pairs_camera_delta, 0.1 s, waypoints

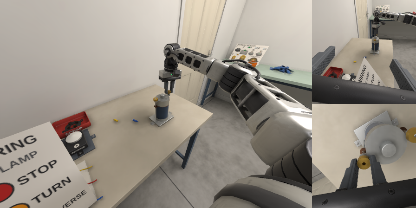R 74 -75 601, 0 81 59, -91 24 -34, 23. L -417 17 31, 54 -33 77, 77 57 -30, 110. Base. Head -29 36. Camera 476, 0 -81 -59

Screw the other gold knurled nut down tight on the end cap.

R: position x=+0 y=+4 z=+3 grip=-23 | L: position x=+0 y=+0 z=+0 | base forward=+0 left=+0 turn_left=+0.0 | head pan=+0.3 tilt=-0.3
